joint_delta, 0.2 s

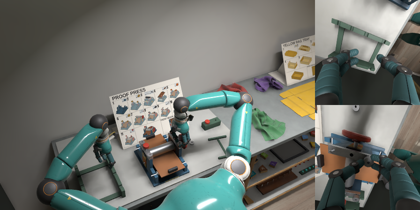R joints 139 79 -80 123 -60 95 63, 387 -173 164, 0 -1 -100, -98 -21 0, 14, tips 0 -16 144, 12 15 146, -12 16 146. L joints 129 74 -69 107 -65 103 -102, 454 184 181, -1 -1 -100, -98 -20 1, 42, tips 0 30 146, 12 -29 146, -12 -29 146. Torso joints 375. Base. Camera -371 443 1177, 65 -42 -63, -54 -84 0

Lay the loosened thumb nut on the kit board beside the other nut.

R472495536500495511221486t500523488i500479491m500481492 L498501499501499498499500t500500500m500500500 T501 B500500500
